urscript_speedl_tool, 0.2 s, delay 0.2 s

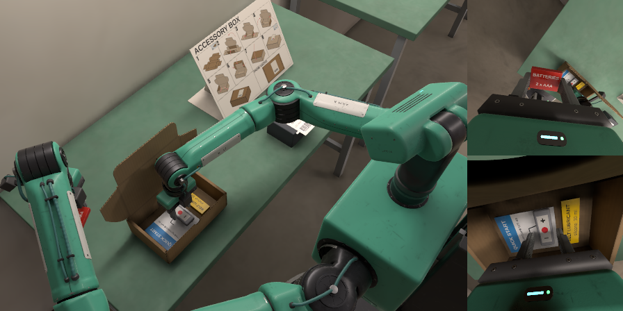R -164 1118 635, -1 100 1, 65 0 76, 47. L -360 854 465, 0 100 0, 17 0 98, 59. Base. Camera 2017, 0 80 60, 100 0 0

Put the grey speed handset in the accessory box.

speedl(in_tool([-0.002, 0.215, -0.058, 0.00, 0.00, 0.00]), a=5) # right
rq_move(146) # right
speedl(in_tool([0.000, 0.000, 0.000, 0.00, 0.00, 0.00]), a=5) # left
rq_move(145) # left
set_base([0.000, 0.000, 0.00])
